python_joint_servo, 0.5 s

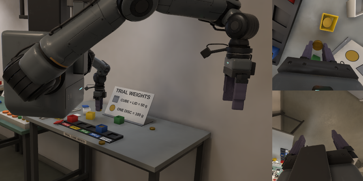R joints 132 6 -135 64 -78 54 136, 590 -152 419, 0 0 -100, 0 -100 0, 94. L joints 75 114 -112 60 -61 23 30, 5 826 90, 0 0 -100, 18 98 0, 35. Torso joints 478. Base. Camera 363 -933 595, -6 98 -20, 100 7 5
right.servo_j([2.312, 0.108, -2.353, 1.111, -1.363, 0.945, 2.370])
right.gripper.move(0.094)
left.servo_j([1.313, 1.988, -1.961, 1.045, -1.063, 0.395, 0.530])
left.gripper.move(0.035)
torso.move(0.478)
base.move(0.000, 0.000, 0.000)

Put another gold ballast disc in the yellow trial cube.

left.servo_j([1.383, 1.884, -2.301, 0.737, -0.904, 0.667, 0.464])
left.gripper.move(0.000)
